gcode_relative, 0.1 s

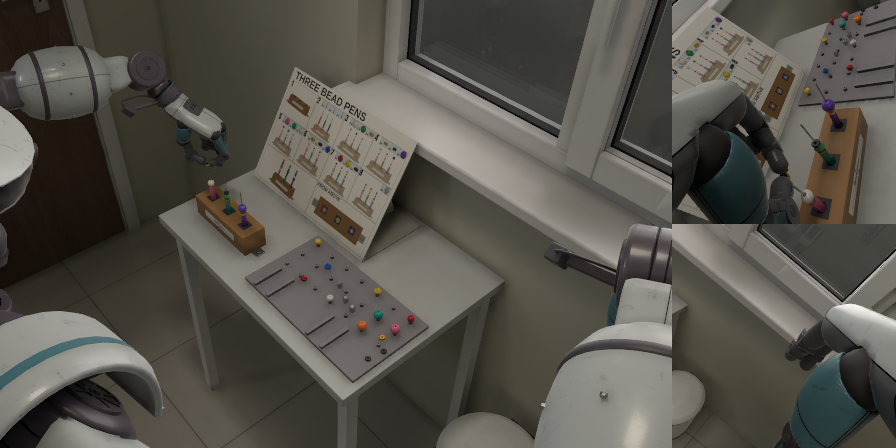R 594 -582 1175, -1 0 -100, 100 0 -1, 119, tips 21 -14 152, 30 130 154, 6 130 155. L 769 388 872, 3 -6 -100, -46 89 -6, 0, tips 24 -43 134, 27 -69 136, 9 -55 80. Base. Camera -16 -640 1823, 57 47 -67, 64 -77 0

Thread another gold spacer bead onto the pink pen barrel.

T2 G91 G1 X0.1 Y-0.1 Z-1.7
